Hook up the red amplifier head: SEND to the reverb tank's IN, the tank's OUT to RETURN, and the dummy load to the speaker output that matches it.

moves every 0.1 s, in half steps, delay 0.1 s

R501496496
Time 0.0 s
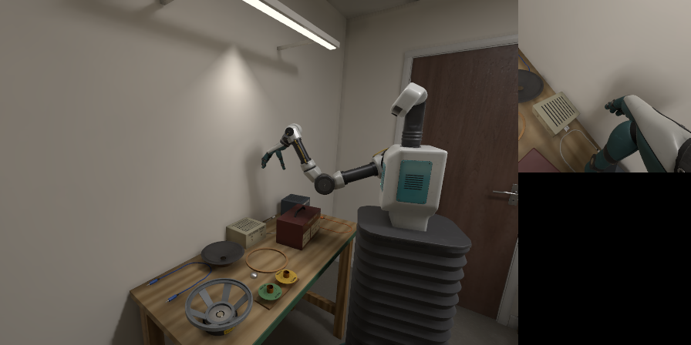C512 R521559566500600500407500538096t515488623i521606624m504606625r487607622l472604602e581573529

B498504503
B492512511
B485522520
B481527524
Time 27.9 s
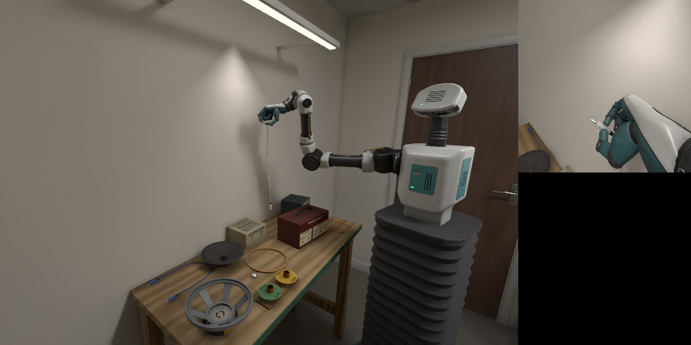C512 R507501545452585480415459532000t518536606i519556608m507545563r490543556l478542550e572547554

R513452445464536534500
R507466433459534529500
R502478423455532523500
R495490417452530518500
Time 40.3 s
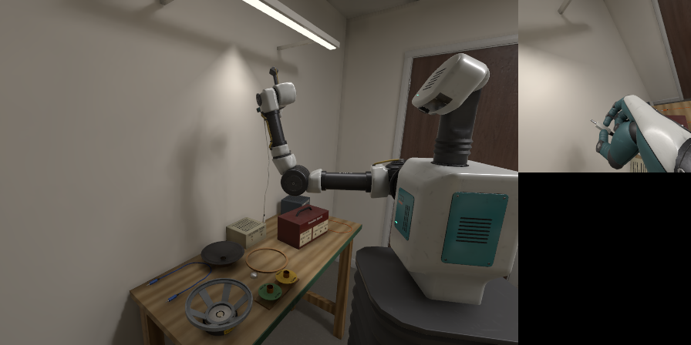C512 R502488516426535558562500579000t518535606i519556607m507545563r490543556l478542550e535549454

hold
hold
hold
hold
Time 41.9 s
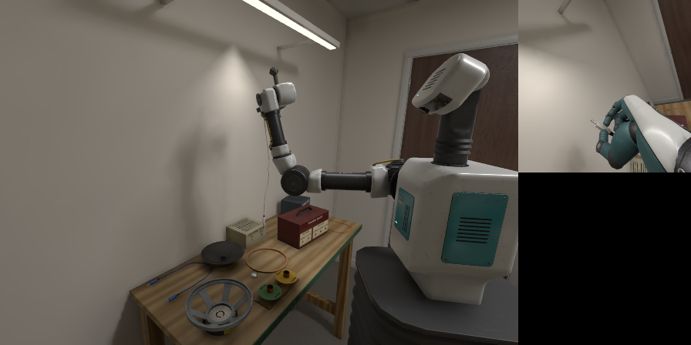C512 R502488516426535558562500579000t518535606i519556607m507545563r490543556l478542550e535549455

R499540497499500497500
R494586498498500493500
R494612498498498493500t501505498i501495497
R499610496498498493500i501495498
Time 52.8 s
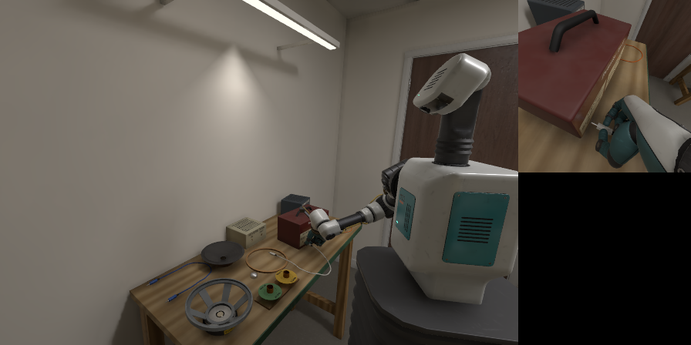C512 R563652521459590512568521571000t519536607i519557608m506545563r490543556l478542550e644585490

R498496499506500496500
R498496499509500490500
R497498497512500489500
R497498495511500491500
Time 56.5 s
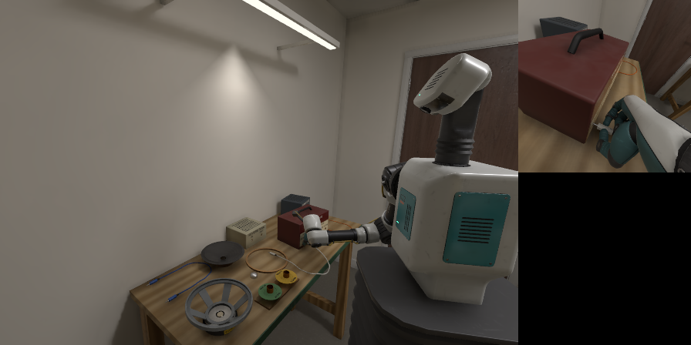C512 R561652523472593526569501572000t518537606i518557608m507545562r490543556l478542551e635606473

R484496505
R484496503
R484494505502498501500
R483494507
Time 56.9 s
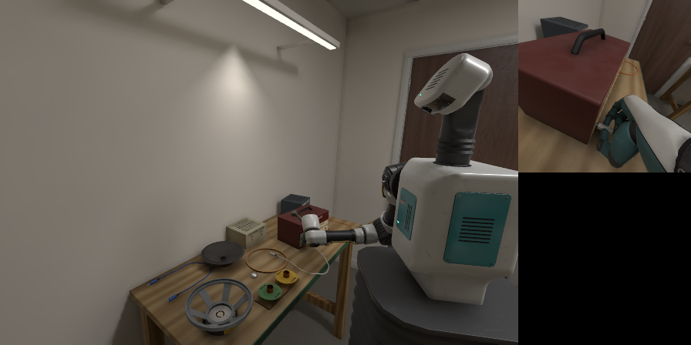C512 R560652524473593526570501572000t517537606i518557608m507545562r490543556l478542551e633607473

R480494508
R480494510
hold
hold
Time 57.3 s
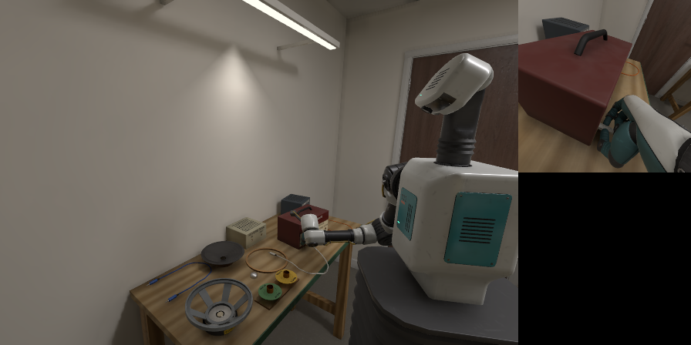C512 R559652525473593526570500572000t517538606i518557608m507545562r490543556l478542551e632607473

R491494503
R496494501
R499496497
R504496495t503516490i504483489
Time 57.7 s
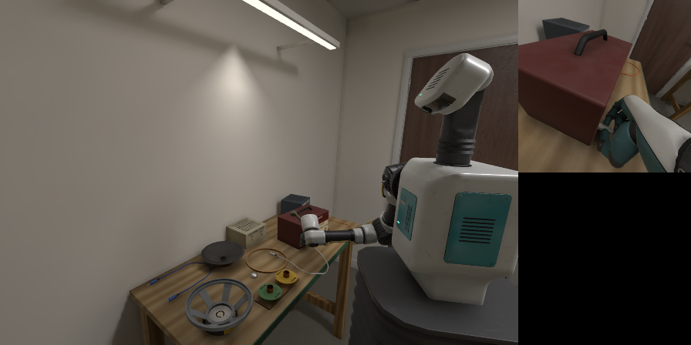C512 R560652525472592526569500572000t517537606i518557608m507545562r490543556l478542551e632607473

Rt501506497i501494497
Rt500499500i500501500
Rt499497500i499503500
Rt499495500i499505500
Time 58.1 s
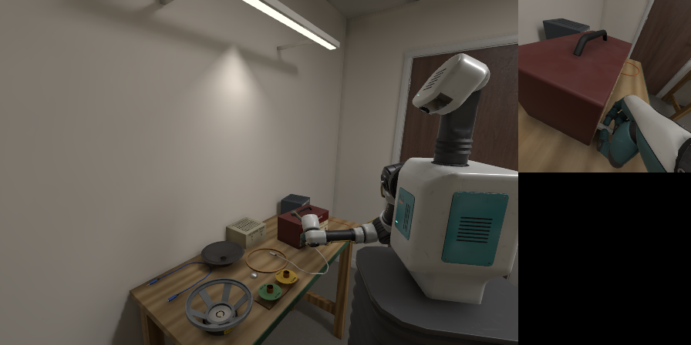C512 R560652525472592526569500572000t517537606i518558609m507545562r490543556l478542551e633606473

Rt500492500i499507499m500499505r500498504l500498502
Rt501495500i500505499m500499506r500499503l501497503
Ri500502499m500500506r500498506l501498506
Rm500500506r500500504l500499505
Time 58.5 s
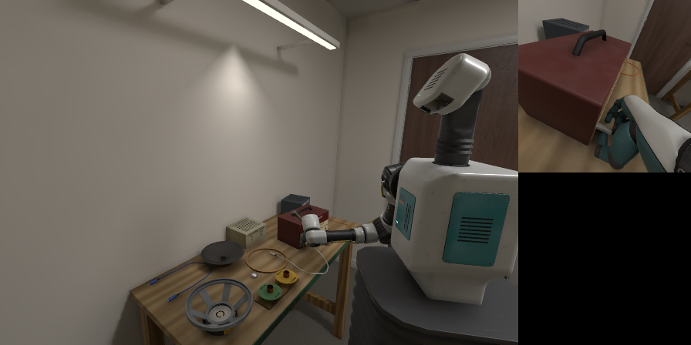C512 R560652524472592526569500572010t517530606i518565608m507544568r490542559l479539554e634606473

Ri500499500m500500505r500500504
Rm500500504r500500502l500500502
Rr500500502
R499490497l500500501
R502480494r500499502
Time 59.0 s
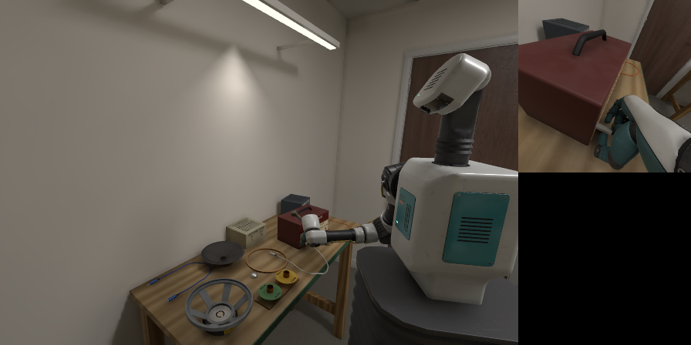C512 R560652524472592526569500572010t518530606i518564608m507544574r490541564l479539559e634606473

R510470489
R519462479
R529456467
R538454455
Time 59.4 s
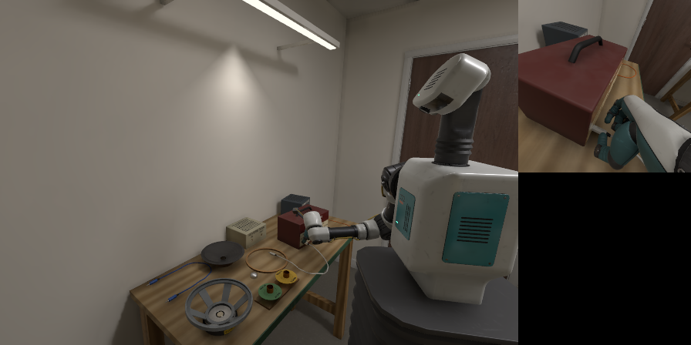C512 R562647523472592526569500572010t518530606i518564608m507544574r490540566l478539559e637602477

R534464460
R518482476
hold
hold
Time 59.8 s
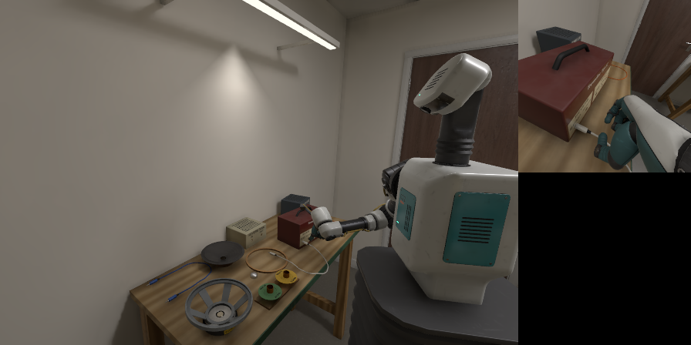C512 R569640516472592526569500572010t518530606i518564608m507544574r490540566l478539559e644594483

hold
hold
hold
R466488481498496514500
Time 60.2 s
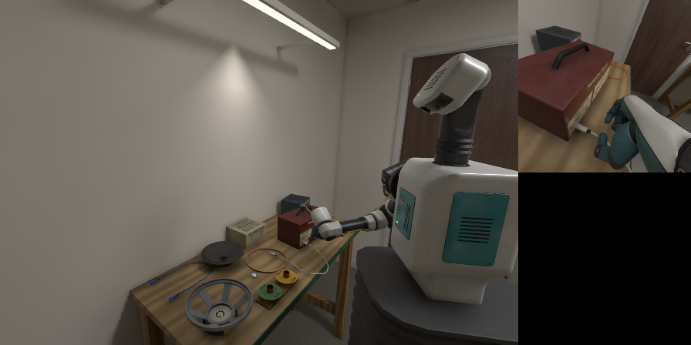C512 R569640516472592526569500572010t518530606i518564608m507544574r490540566l478539559e644594482

R435480460493494527500
R414478447493494529500
R412486446495496523500
R410506458498502506500
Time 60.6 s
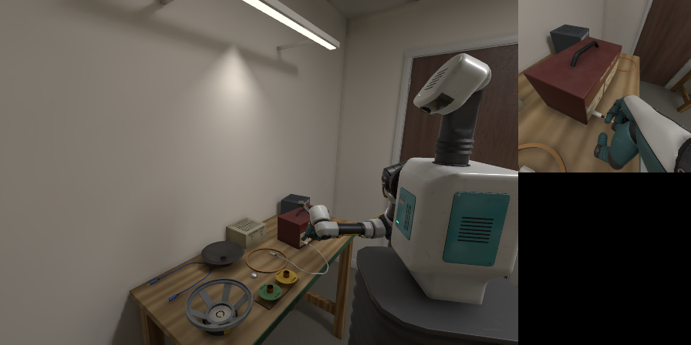C512 R556637508457588522565514574010t518530606i518564608m507544574r490540566l478539559e640603475

R410522473502506488500
R401522483502506480500
R394510491504504482500
R401504500506502487500
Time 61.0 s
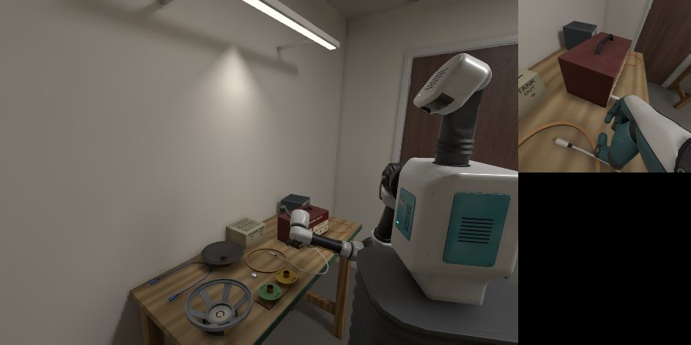C512 R537640504464590523568509572010t518530606i518564608m507544574r490540566l478539559e613620452

R416506506507502490500
R444516511505502491500
R471526512501502490500
R491524508
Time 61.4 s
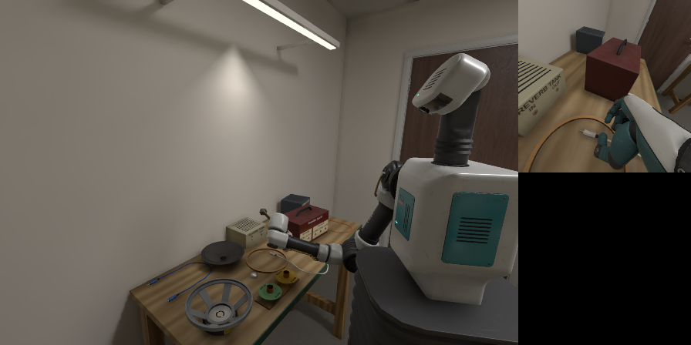C512 R522643506471592527570501571010t518530606i518564608m507544574r490540566l478539559e591619446

hold
R503498499500500500500
hold
hold
hold
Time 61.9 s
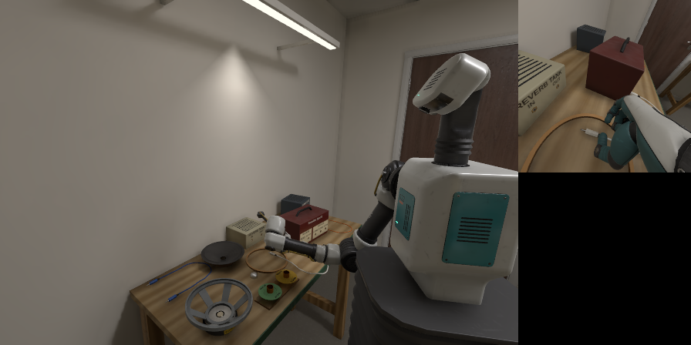C512 R521646507474593526570500571010t518530606i518564608m507544574r490540566l478539559e589618446

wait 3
R501520504500496500500
R499542510500492500500
R496548511500490500500
R493538508501492503500
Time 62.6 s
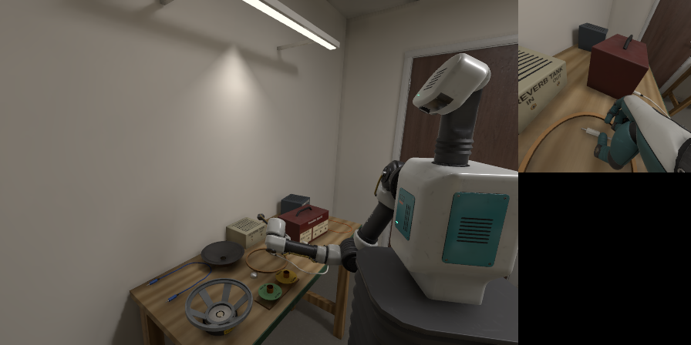C512 R521650508473593525568500573010t518530606i518564608m507544574r490540566l478539559e590618446

R494530506
R494524504
R495516503500500500500
R496512501
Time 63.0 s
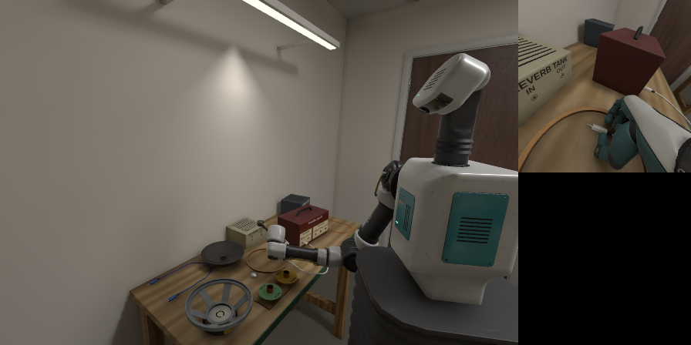C512 R520658510472593525566500575010t518530606i518564608m507544574r490540566l478539559e590618446

R497506501
hold
hold
Rt500505500i501495500
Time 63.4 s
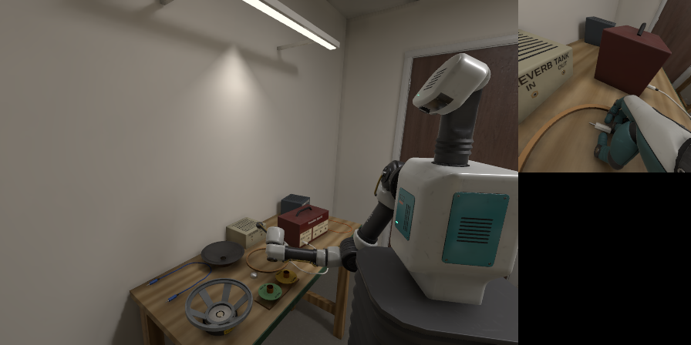C512 R519660510472593525566500575010t518530606i518564608m507544574r490540566l478539559e589618446

hold
Ri500495500
Ri500495500
Ri500495500
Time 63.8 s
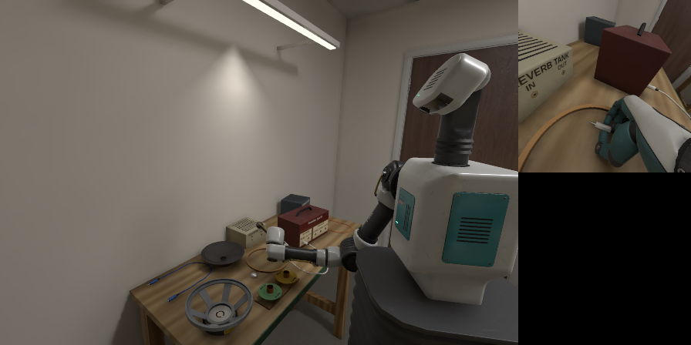C512 R519660510472593525566500575003t518534606i518559608m507544574r490540566l478539559e589618447

Rt500498500i500499500
Rt500501498i500498498m500500499r500500499l501500499
Rt501505497i501496497m500500497r500500497l501501497
Rt501506497
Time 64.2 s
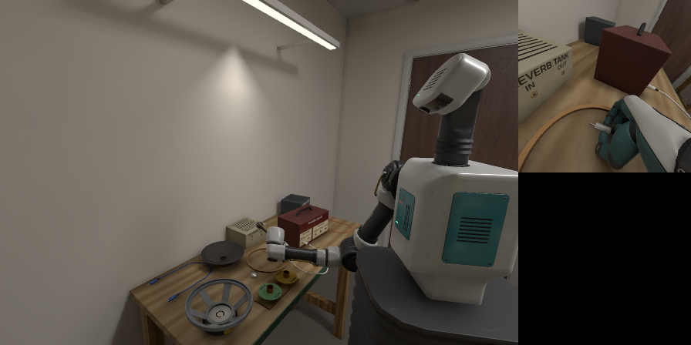C512 R519660510472593525566500575002t518533606i519557607m507544573r490540565l479539558e589618447

Rt500504499i501496499m500500497r500500497l501500497
Rt499502500i500498500m500500497r500500497l500500498
Rm500500497r500500497l500500498
Rt500502500m500500497l500501498
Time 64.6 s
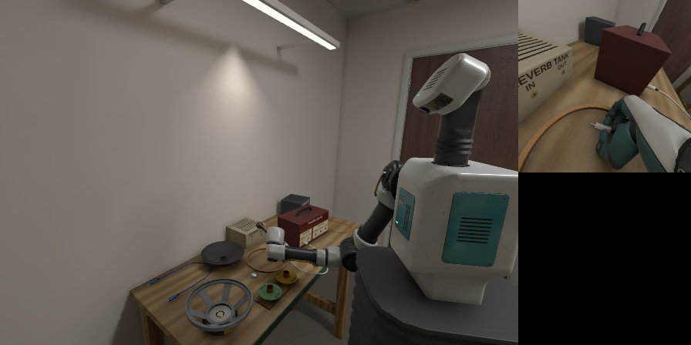C512 R519660510472593525566500575001t518535606i519557608m507544569r490540561l479540555e589618446

Rm500500497r500501498
hold
hold
R498488499497500501500t501504498i501496498r499501499
R496476501494500504500m500501498r499501498l500501499
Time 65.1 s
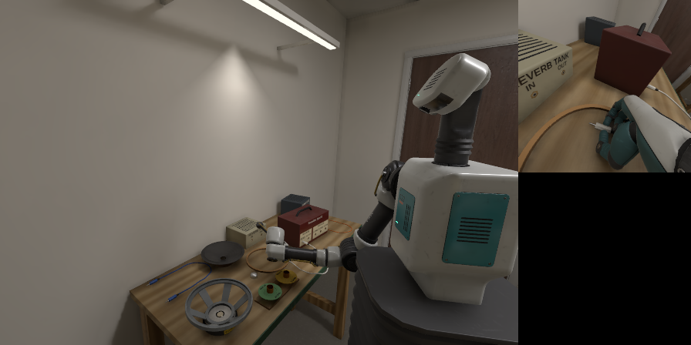C512 R519660510472593525566500575001t517534606i518557608m507544566r491541559l479540553e589618446

R489462507494500506500t501505498i501494498
R486458512491500508500i501494497m500500498r500501498l500501498
R479458519491500510500m500500499
R474464523488498511500t501506498r500501499
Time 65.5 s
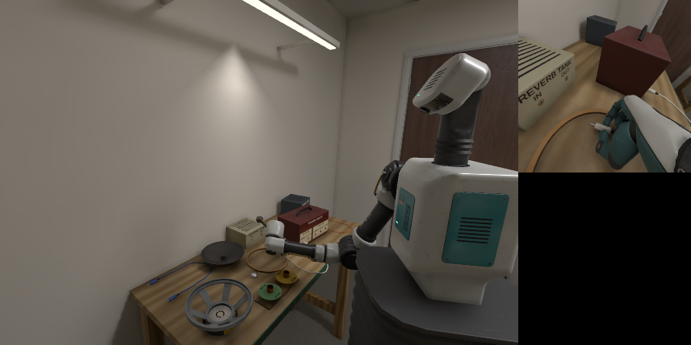C512 R517654512468593520566506575001t518534606i519556608m507545564r490542557l478542552e589617450

R473476525488498511500
R476488522491498510500
R482500515491498508500
R488502511492498506500
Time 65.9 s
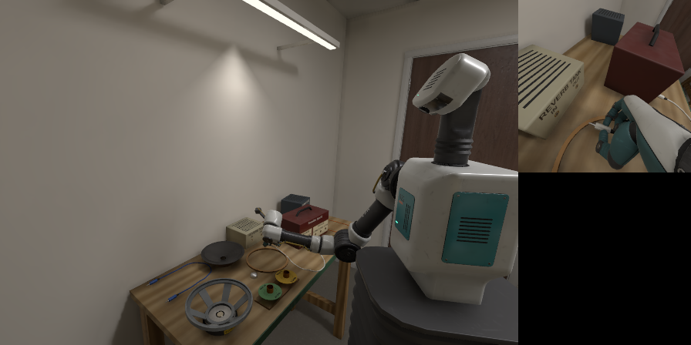C512 R512650517461591513564517575001t518535606i519556608m507545563r490543556l478542551e586614456

R494500506
hold
hold
hold
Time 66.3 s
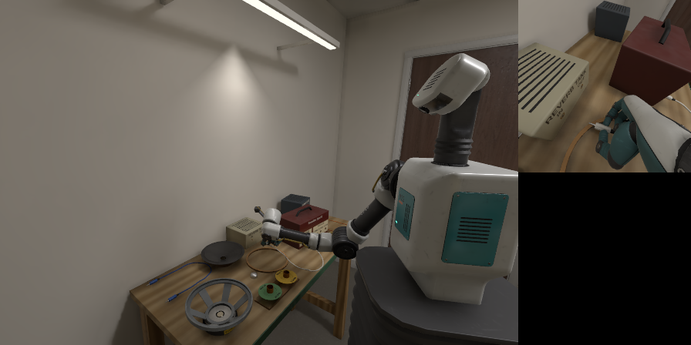C512 R510650518459591509563521575001t518535606i519556608m507545563r490543556l478542551e585613458

R494500500508500496500
R486502504515502492500
R484502505520504492500
R484502505518504491500
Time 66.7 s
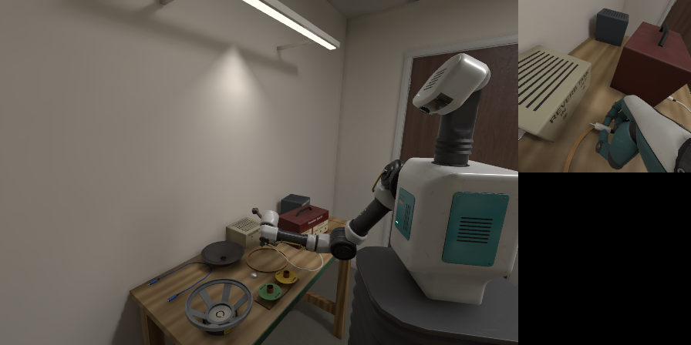C512 R508651519462591515564514575001t518535606i519556608m507545563r490543556l478542551e582612456

R486502504515502492500
R488500505514502494500
R487500506512500495500
R482498509508500496500
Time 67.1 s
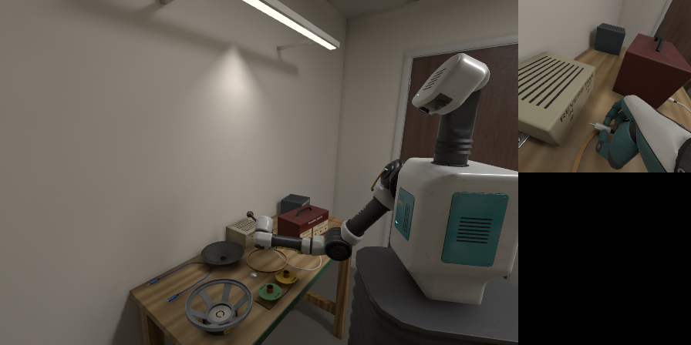C512 R505652521467591526566503575001t518535606i519556608m507545563r490543556l478542551e576611453

R482498511
R484498510
R492498506502500501500
hold
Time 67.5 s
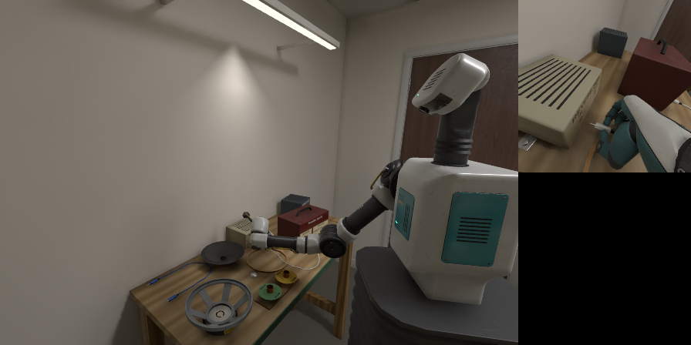C512 R501653524469591528566500575001t518535606i519556608m507545563r490543556l478542551e571608453

hold
hold
hold
R497496501
R494496504500498500500
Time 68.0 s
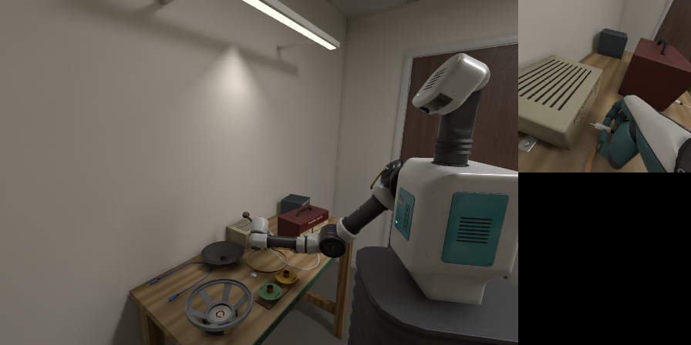C512 R501653524469591528566499575001t518535606i519556608m507545563r490543556l478542551e571608453

R491494508
R491496508
R492494506
R495496503
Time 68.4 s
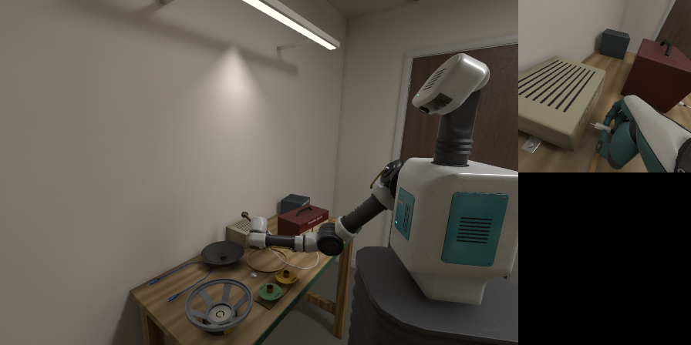C512 R500653525468591528565500576001t518535606i519556608m507545563r490543556l478542551e569606454

R495494503
R497496503
R497496503
R497496501
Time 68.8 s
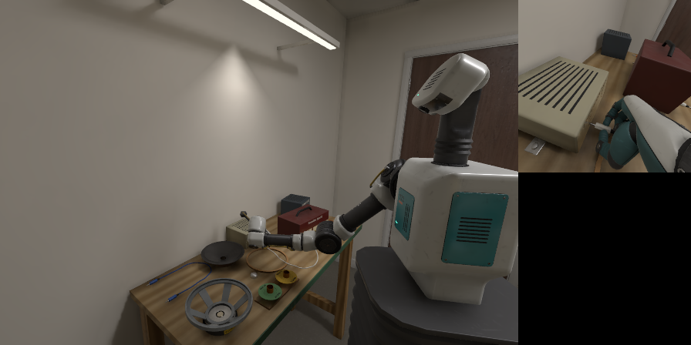C512 R498653527468591528565500576001t518535606i519556608m507545563r490543556l478542551e567604454

R497496501
hold
Rt501507497i501493497m500500499
Rt502508496i502492496
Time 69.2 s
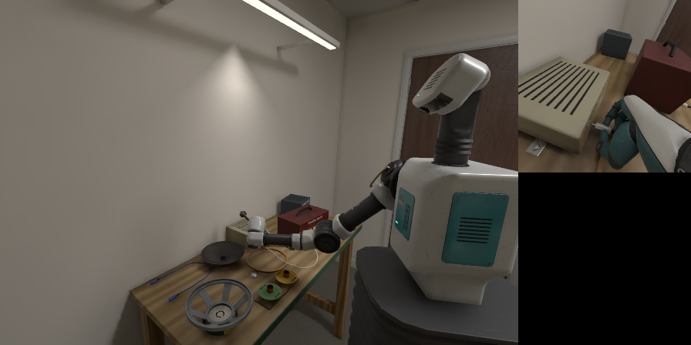C512 R498653527468591528565499576001t518535606i519556608m507545563r490543556l478542551e566604454

Rt502510495i502491495
R498494499t503515492i503486491m500500501
R494494500t503521487i503480485
R491494501t503522486
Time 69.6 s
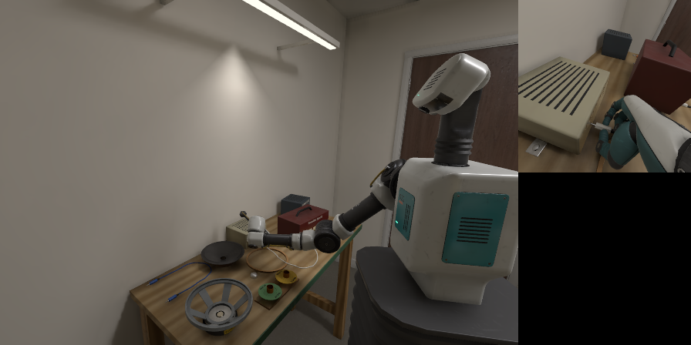C512 R498653527468591528565500576000t518535606i519555608m507545563r490543556l478542551e566604454

R489494501t504522486i505480486
R489494501m500500499
R489494503
R488492505
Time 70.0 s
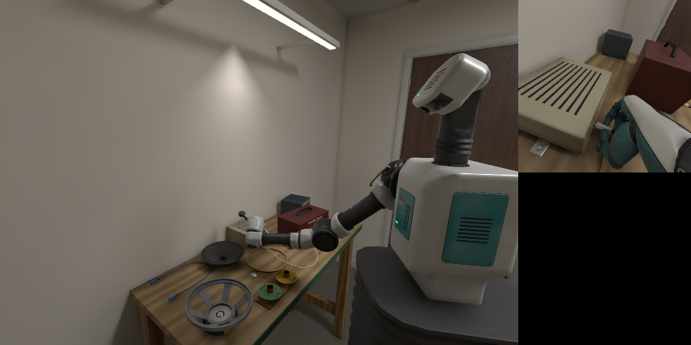C512 R496653528469591528565499576000t518536605i519555607m507545563r490543556l478542551e564602454

R486492506
R485492508
R485494508
R486494504
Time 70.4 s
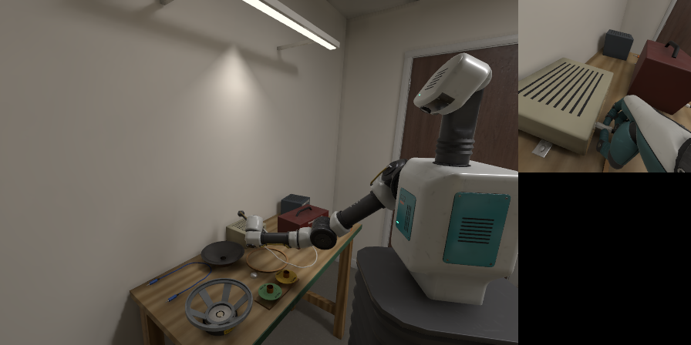C512 R495653528469591528566499575000t517536605i519555607m507545563r490543556l478542551e562600455

hold
hold
R493494502
R498494499
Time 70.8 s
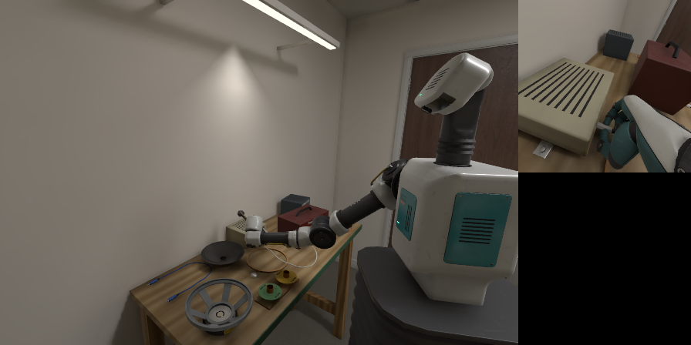C512 R495653529469591528566499575000t517537605i519556607m507545563r490543556l478542551e561600455

R503494497
R506496496t503516491i503484490
Rt500506497i501494497
R503496497t499499500i500501500
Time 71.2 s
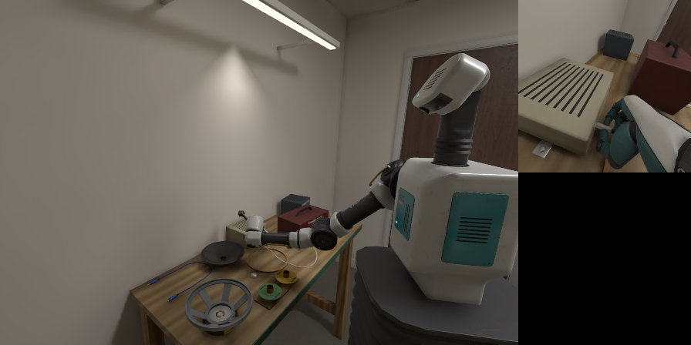C512 R496653528468591528565500576000t518536606i519555607m507545563r490543556l478542551e564602455

Rt499497501i499503500
Rt500495501i500504500
Rt500493500i499507499m500499505r500499502l500498504
Rt500496500i499506500m500499506r500498506l500499503
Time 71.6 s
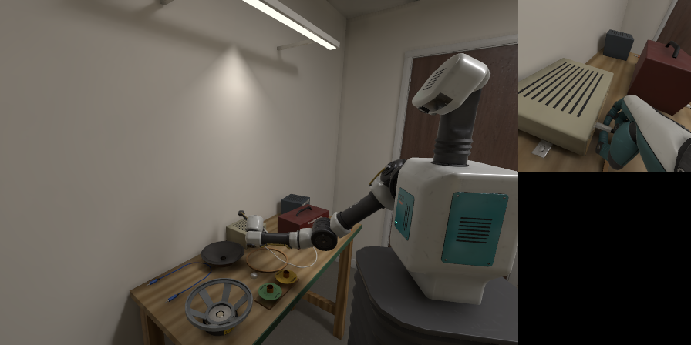C512 R496653528468591528565500576004t517533607i518559608m507545563r490543556l478542551e564602455

Rt500499500m500500506r500500505l501498505
Rt500501500i500501500m499500506r500500502l500500503
Rm499500505r500500502l500500503
Rm500500504r500500502l500500502
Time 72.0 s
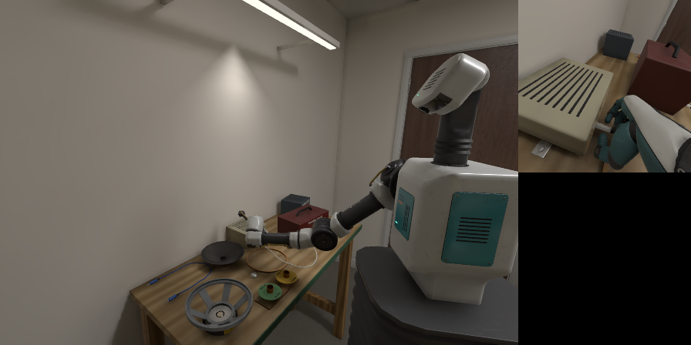C512 R496653528468591528565500576011t517529607i518565608m507544570r490542562l478540556e564602455

Rm500500502r500500502
Rr500500502l501500501
Rl501500501
R503494499
Rr500499501l500499501
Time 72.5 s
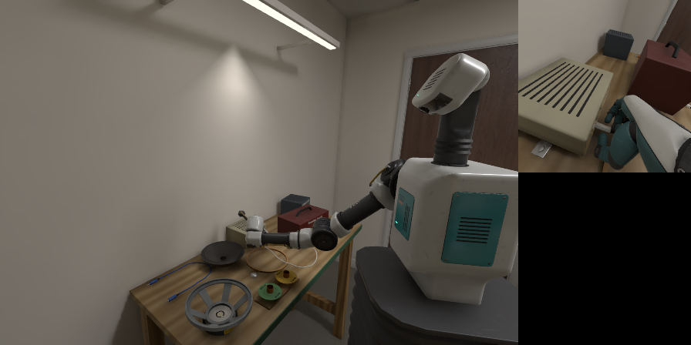C512 R496653528468591528565500576010t517529606i518565608m506544574r490541565l479540559e564602455

hold
Rr500499501
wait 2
R504484495
R509474490
R520462483
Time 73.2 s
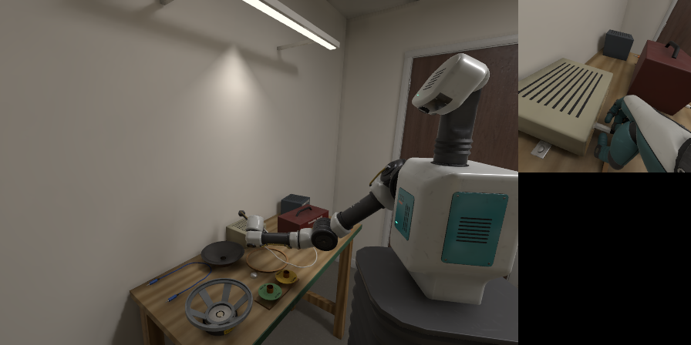C512 R496652528468591528565500576010t517529606i518565608m506544574r490540566l479539560e564602455

R529456476
R540454467
R546458462
R535472471
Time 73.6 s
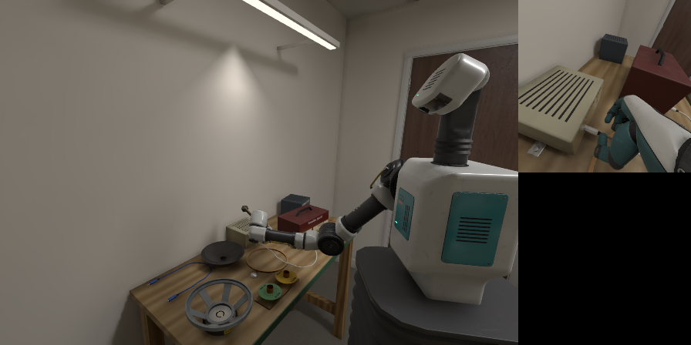C512 R501644524468591528565500576010t517529606i518565608m506544574r490540566l479539560e571607454

hold
hold
hold
hold
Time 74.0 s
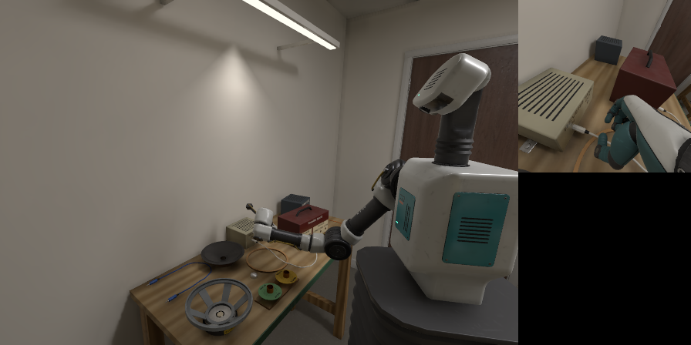C512 R505641521468591528565500576010t517529606i518565608m506544574r490540566l479539560e576610453

hold
R493470483499486502500
R483448467497472501500
R477444461497464501500
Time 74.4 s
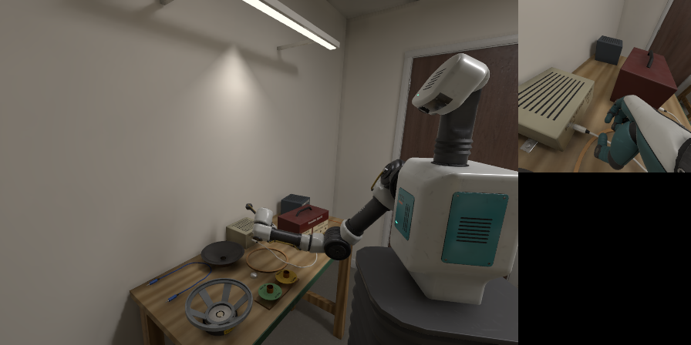C512 R505640520467591527563500578010t517529606i518565608m506544574r490540566l479539560e576611453

R476458465496464501500
R474468471495464503500
R473476474497464501500
R471480478498464499500
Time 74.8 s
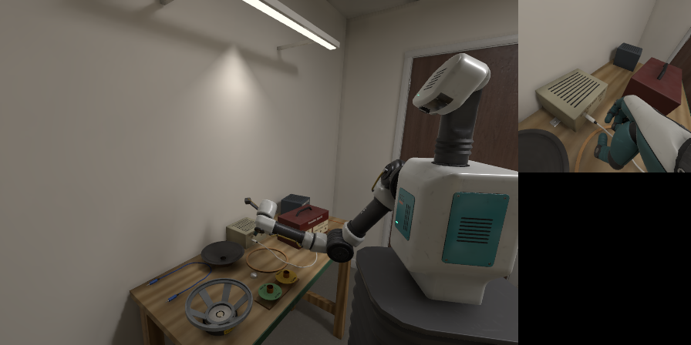C512 R499631513461591515542503591010t517529606i518565608m506544574r490540566l479539560e578612452

R471482478498464499500
R471482480500464500500
R473484481501464498500
R475482481503464497500
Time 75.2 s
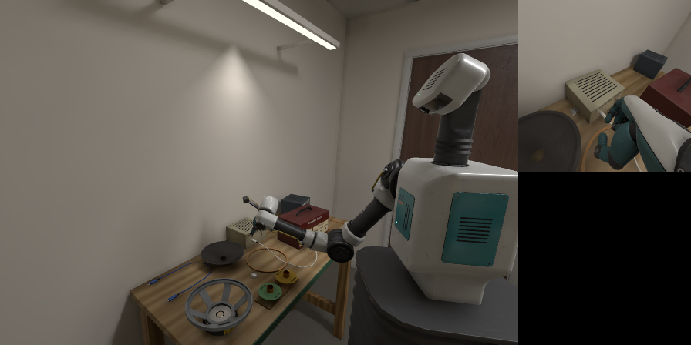C512 R493628508459591504517504598010t517529606i518565608m506544574r490540566l479539560e578612452

R475482481503466499500
R483488486503478499500
hold
hold
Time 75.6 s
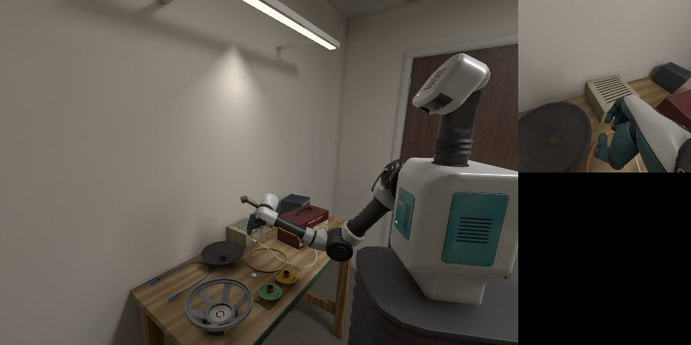C512 R488625505461592496495502600010t517529606i518565608m506544574r490540566l479539560e577611453

hold
B501500504
B505500516
B511499533
